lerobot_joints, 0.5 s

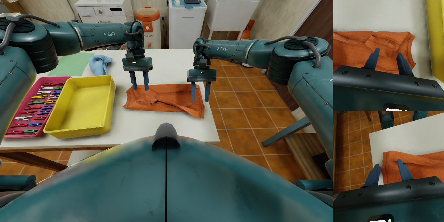R joints 87 15 -112 50 -54 107 -148, 457 -147 940, -69 0 -73, -1 100 1, 46. L joints 93 14 -111 54 -60 94 -159, 510 115 960, -41 -2 -91, 24 96 -14, 46. Torso joints 438. Base. Head 0 55. Camera 101 0 1355, 57 0 -82, 0 -100 0
{"right_j1.pos": 86.6, "right_j2.pos": 14.6, "right_j3.pos": -112.1, "right_j4.pos": 50.0, "right_j5.pos": -53.8, "right_j6.pos": 107.3, "right_j7.pos": -147.7, "right_grip.pos": 42, "left_j1.pos": 92.8, "left_j2.pos": 13.8, "left_j3.pos": -111.0, "left_j4.pos": 54.5, "left_j5.pos": -59.6, "left_j6.pos": 94.0, "left_j7.pos": -159.1, "left_grip.pos": 42, "t1.pos": 438.2, "forward.pos": 0.0, "left.pos": 0.0, "turn_left.pos": 0.0, "pan.pos": -0.1, "tilt.pos": 55.0}

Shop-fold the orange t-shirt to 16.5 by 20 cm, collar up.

{"right_j1.pos": 92.6, "right_j2.pos": 20.3, "right_j3.pos": -110.8, "right_j4.pos": 61.8, "right_j5.pos": -57.6, "right_j6.pos": 99.0, "right_j7.pos": -142.8, "right_grip.pos": 42, "left_j1.pos": 97.8, "left_j2.pos": 17.8, "left_j3.pos": -111.1, "left_j4.pos": 64.0, "left_j5.pos": -62.3, "left_j6.pos": 88.9, "left_j7.pos": -150.3, "left_grip.pos": 42, "t1.pos": 438.2, "forward.pos": -0.1, "left.pos": -0.2, "turn_left.pos": 0.0, "pan.pos": -0.2, "tilt.pos": 55.0}
